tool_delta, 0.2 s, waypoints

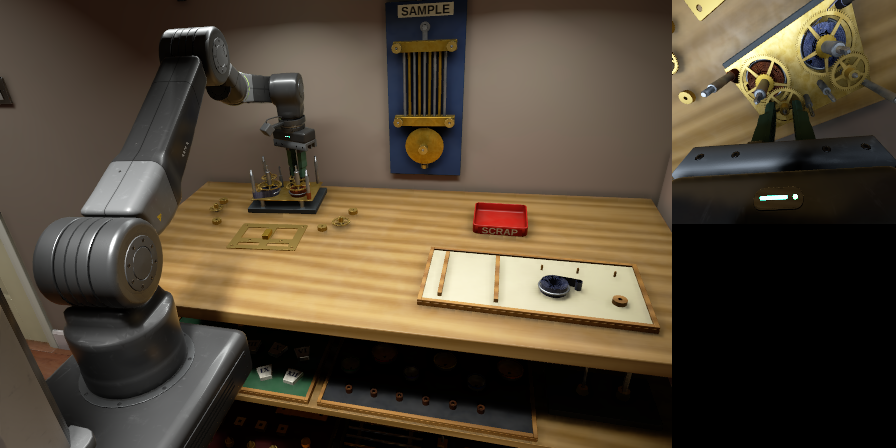R -142 505 1255, 0 100 0, -80 0 60, 20. Base. Camera 592, -4 47 88, 100 8 0

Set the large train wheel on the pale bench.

R500501500500500500480 B500500500
